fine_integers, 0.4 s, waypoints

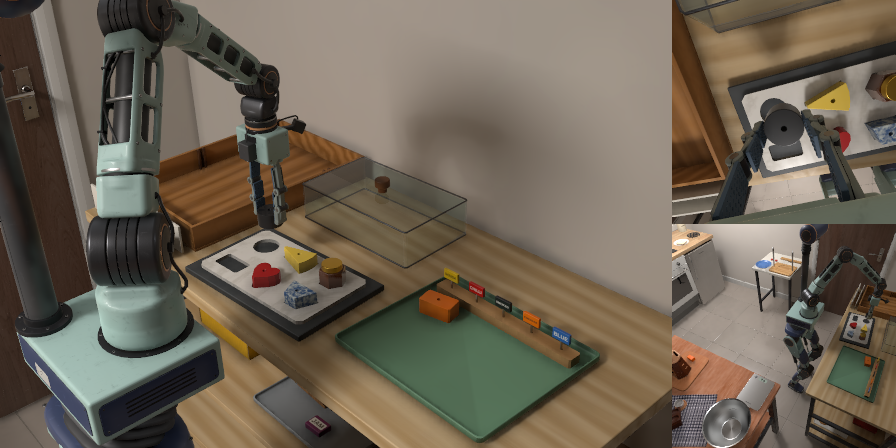R 453 253 119, 0 0 -100, 7 -100 0, 53. Base. Camera -410 -1037 947, 55 68 -49, 76 -65 -5
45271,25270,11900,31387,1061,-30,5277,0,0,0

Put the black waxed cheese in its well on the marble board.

44892,27324,9112,31411,1003,-22,5002,-10,21,-1
